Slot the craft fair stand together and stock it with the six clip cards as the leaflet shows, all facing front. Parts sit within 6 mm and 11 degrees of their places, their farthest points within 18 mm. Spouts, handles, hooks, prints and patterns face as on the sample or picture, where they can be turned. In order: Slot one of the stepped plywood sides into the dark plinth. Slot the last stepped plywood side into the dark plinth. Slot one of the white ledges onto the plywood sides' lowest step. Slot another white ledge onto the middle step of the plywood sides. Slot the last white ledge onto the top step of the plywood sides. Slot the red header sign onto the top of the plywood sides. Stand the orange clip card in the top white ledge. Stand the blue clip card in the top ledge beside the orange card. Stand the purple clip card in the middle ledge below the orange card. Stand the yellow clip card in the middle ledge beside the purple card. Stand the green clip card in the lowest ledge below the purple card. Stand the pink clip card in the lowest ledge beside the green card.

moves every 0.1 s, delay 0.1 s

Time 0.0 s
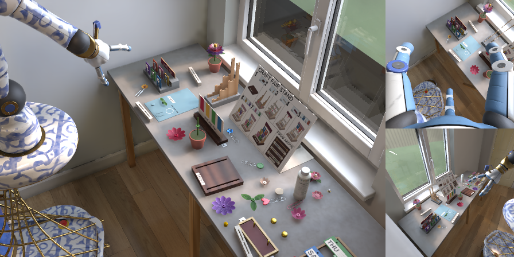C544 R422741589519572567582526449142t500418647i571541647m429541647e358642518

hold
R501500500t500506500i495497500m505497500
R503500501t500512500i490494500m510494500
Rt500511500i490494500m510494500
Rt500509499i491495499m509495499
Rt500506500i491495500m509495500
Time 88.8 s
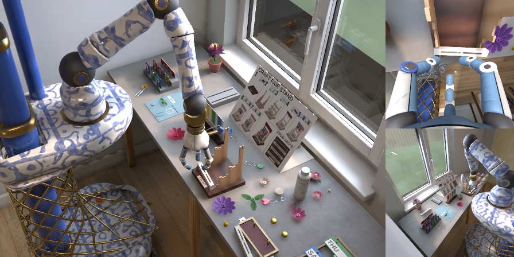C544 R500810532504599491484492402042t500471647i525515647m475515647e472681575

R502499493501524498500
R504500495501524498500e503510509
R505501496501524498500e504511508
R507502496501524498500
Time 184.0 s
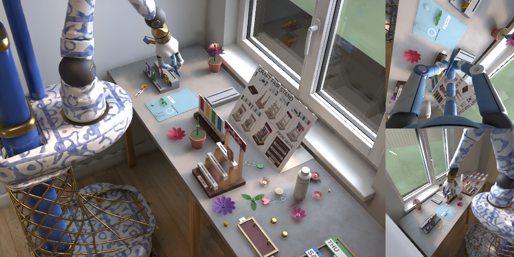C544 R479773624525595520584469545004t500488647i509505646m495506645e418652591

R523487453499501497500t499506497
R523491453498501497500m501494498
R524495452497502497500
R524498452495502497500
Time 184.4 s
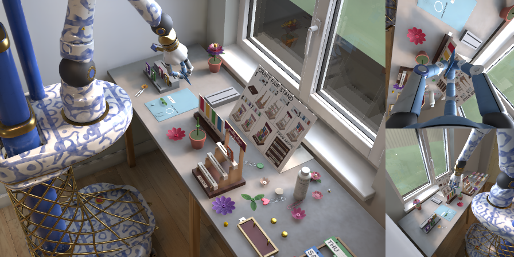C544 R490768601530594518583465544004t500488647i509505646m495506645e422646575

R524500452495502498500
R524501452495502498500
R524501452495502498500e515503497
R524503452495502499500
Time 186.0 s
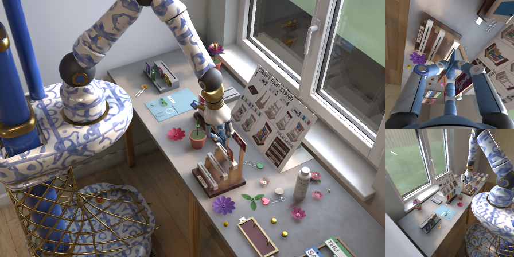C544 R521787542519598501588482544004t500488647i509505646m495505645e462665567

hold
hold
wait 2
R499500500500501500500
R499500500501502500500
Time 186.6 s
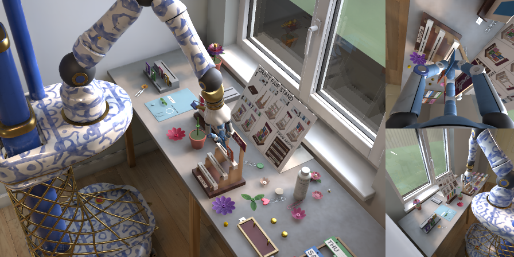C544 R521787542519598501588482544004t500488647i509505646m495505645e462665567

R498501499501503501500
R498501498501503501500
R498501499501503500500
R498501499501503500500
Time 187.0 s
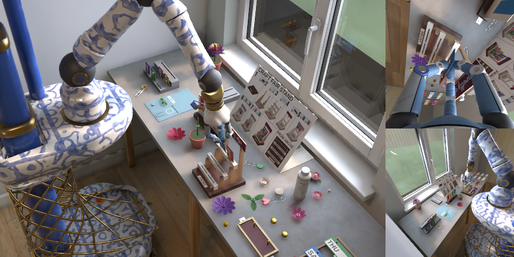C544 R520788541519598501590483540004t500488647i509505646m495505645e462666567

R500501499
R501502500
R501502500
R501502500
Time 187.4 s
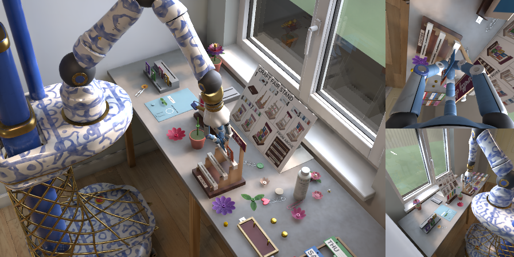C544 R520788541518598502591482538004t500488647i509505646m495505645e462666567

R502502500
R501502500
hold
R500501500
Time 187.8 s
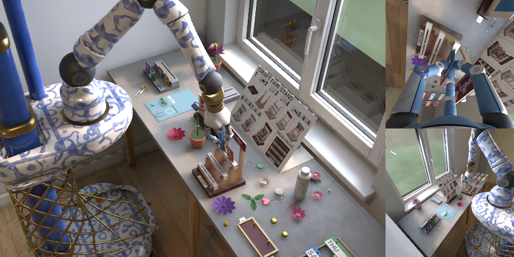C544 R521789541518598501591482538004t500488647i509505646m495505645e463667567

hold
hold
R501501500m502496498
R502503501
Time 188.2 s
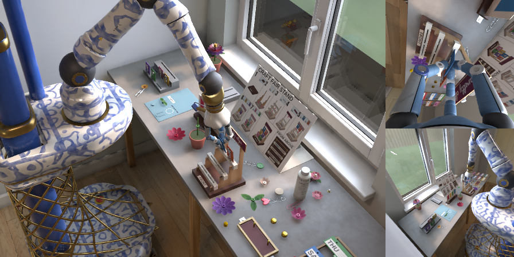C544 R521790541519598501591482538004t500488647i509505646m495505645e463667567

R503504501
R502504501
hold
hold
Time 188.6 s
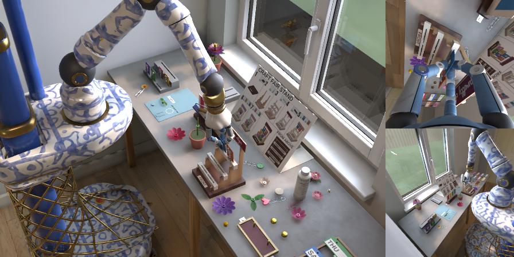C544 R522791541518598501591482538004t500488647i509505646m495506645e464668567

hold
Rt500503499i500499500m501498499
Rt500499500i499500500m501500500
Ri501500500m499500500
Rt500499500i502501500m498501500
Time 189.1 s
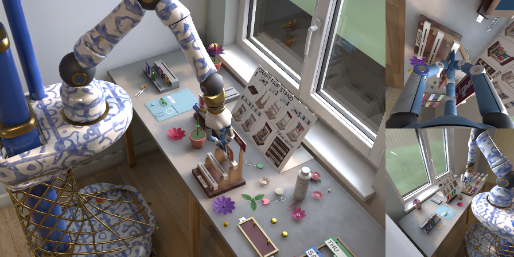C544 R522791541519598501591482538005t500487647i509506646m495506645e464668567

R500499500t500498500i503501500m497501500
Rt500497500i503502500m497501500
Rt500497500i503501500m496501500
Rm498501500
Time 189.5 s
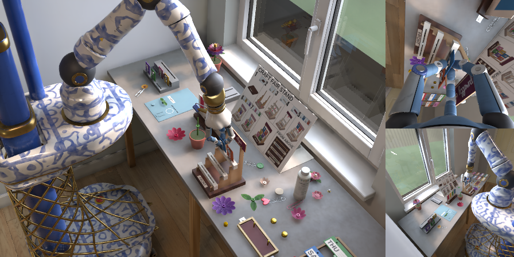C544 R522791541519598501591482538011t500485647i512507646m492508645e464668567

hold
hold
hold
hold
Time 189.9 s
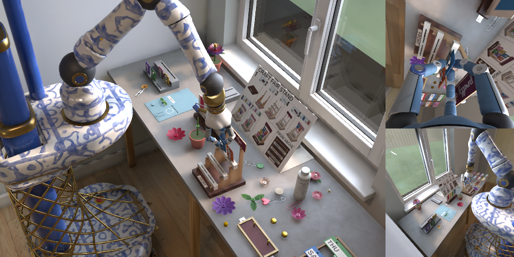C544 R522791541519598501591482538014t500483647i514508646m490508645e464668567

R499490501t500498499i502502500m496501501
R497480504500500499500m495501501
R490478516500500496500i502501500m495501501
R483480530500499492500m496500501
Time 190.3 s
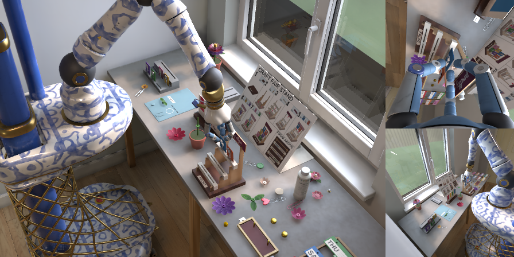C544 R521786543520598501590481538019t500481647i515509646m487509646e462665567

R478484541501499491500
R476488545502499493500
R476491547503499495500e471484506
R475493547503499496500e474487507
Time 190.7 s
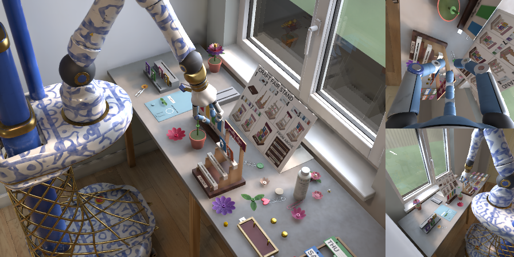C544 R512779561531595504587470539021t500481646i516509646m484509646e447655569

R475495548504498498500e477490508
R475497548504498500500
R476498547504498501500
R476499547505498502500
